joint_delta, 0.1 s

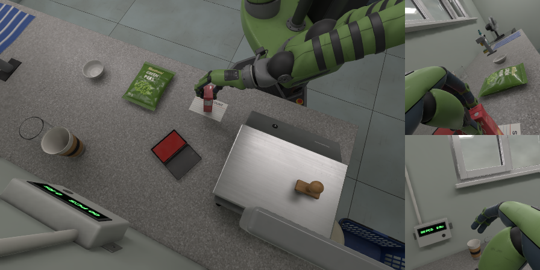R joints -29 4 -7 105 58 17 -34, 590 12 364, 17 78 -60, 92 9 39, 118, tips 15 -28 141, 23 110 144, 6 110 144. L joints -50 -18 -58 139 -47 -6 3, 514 291 89, 40 -15 -90, -84 32 -43, 26, tips 15 -16 147, 23 -56 144, 6 -58 144. Torso joints 378. Camera 630 635 714, -7 -33 -94, -94 35 -5

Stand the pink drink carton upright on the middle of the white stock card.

L495506487503498489499499i500495499m500495500
